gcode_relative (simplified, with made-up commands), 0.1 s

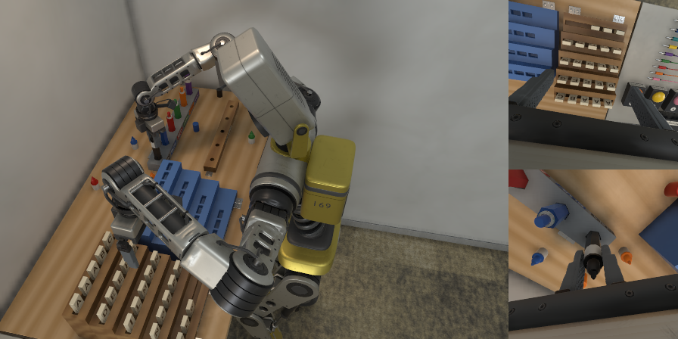R 538 -168 115, 0 0 -100, -84 55 0, 25. L 290 342 361, 0 0 -100, 0 100 0, 110. Base. Camera -73 776 1159, 17 -65 -74, -97 -26 0

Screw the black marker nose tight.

T1 G91 G1 X0.0 Y0.0 Z0.0 A0.0 B0.0 C0.0 S41.3
